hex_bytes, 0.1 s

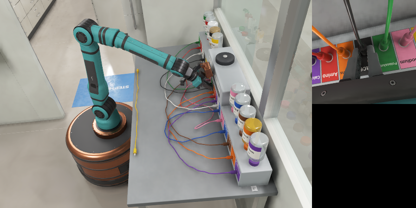R 194 970 1157, 72 69 2, -3 0 100, 13. Camera 1031, -8 68 73, 99 11 0

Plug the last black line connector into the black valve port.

8027FF7FE800800800FF9
